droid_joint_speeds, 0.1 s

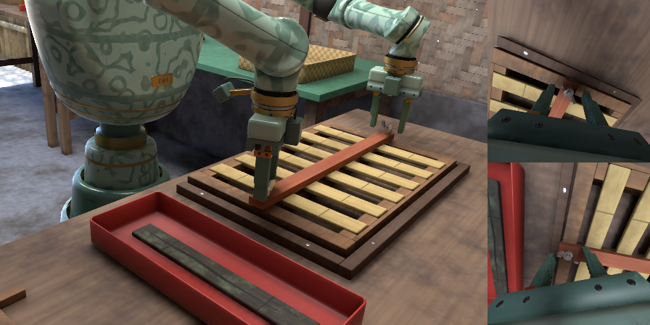R joints 98 20 -118 80 -106 74 -167, 532 -119 65, 0 0 -100, -41 91 0, 52. L joints 65 46 -63 81 101 -107 164, 536 329 67, -1 0 -100, 98 18 -1, 52. Torso joints 308. Base. Camera 919 -671 392, -57 72 -40, 77 64 7

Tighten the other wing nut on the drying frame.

[0.00, -0.01, 0.01, -0.04, 0.02, 0.02, 0.02, 0.89, 0.00, 0.01, 0.00, 0.02, 0.02, -0.02, -0.03, 0.89, 0.000, 0.000, 0.000, 0.00]
